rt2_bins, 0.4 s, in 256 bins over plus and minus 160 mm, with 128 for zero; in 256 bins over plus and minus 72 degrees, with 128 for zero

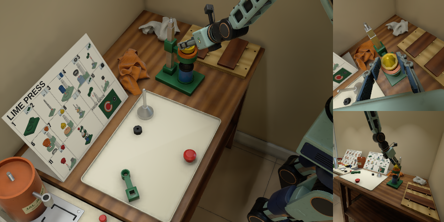R 615 -6 216, 68 -19 -71, -27 -96 0, 50. Base. Camera 34 836 1100, 39 -48 -78, -77 -64 1

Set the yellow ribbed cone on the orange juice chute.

0 128 128 122 128 128 128 174 128 128 128
